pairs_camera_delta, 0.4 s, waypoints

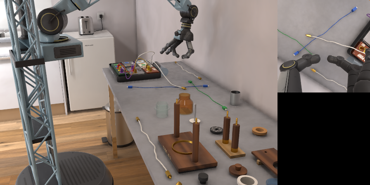R 254 -213 1874, -16 97 18, -73 -24 64, 19, tips 0 -22 158, 30 124 157, 0 20 160, -30 125 157. Base. Camera 599, -3 -94 -33

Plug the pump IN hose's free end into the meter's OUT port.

position x=+12 y=+48 z=-52 rotation rx=-8.7 ry=-31.1 rz=-4.8 grip=-1 thumb thumb_x=+0 thumb_y=+0 thumb_z=+0 index index_x=+0 index_y=+0 index_z=+0 middle middle_x=+0 middle_y=+0 middle_z=+0 ring ring_x=+0 ring_y=+0 ring_z=+0 | base forward=+0 left=+0 turn_left=+0.0
